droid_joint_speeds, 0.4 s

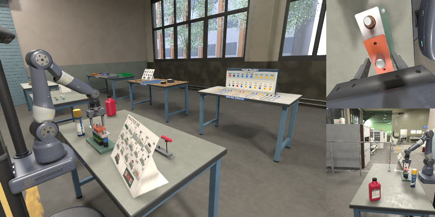R joints -8 13 113 0 54 -82, 363 43 143, 0 0 -100, -100 -1 0, 62. Torso joints 471. Base. Camera -31 -1090 580, 63 72 -29, 75 -67 -4

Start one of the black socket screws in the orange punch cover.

[0.08, -0.09, -0.41, 0.01, 0.50, -0.09, 0.44, 0.000, 0.000, 0.000, 0.000]
